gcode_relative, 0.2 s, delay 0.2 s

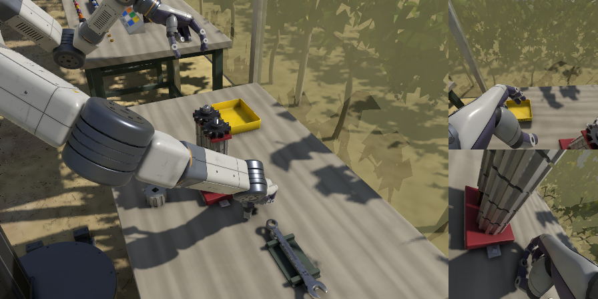R 599 -324 -4, 0 0 -100, 71 71 0, 7, tips 17 32 106, 19 61 108, 6 45 63, -10 43 56, -22 42 51. L 574 40 292, 15 -56 -82, -97 -26 0, 72, tips 15 -3 124, 24 -90 125, 6 -90 125, -10 -40 66, -21 -39 60. Base. Camera 274 -877 677, 32 73 -61, 92 -40 1

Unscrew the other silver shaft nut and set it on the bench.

T1 G91 G1 X0.3 Y0.9 Z17.4 A0.0 B0.0 C-0.5 S14.9
T1 M100 (thumb) 0.0 -1.1 -0.1
T1 M100 (index) -1.0 0.8 -0.1
T1 M100 (middle) 0.0 0.4 3.6
T1 M100 (ring) 0.1 -1.1 3.9
T1 M100 (little) 0.0 -0.1 3.5
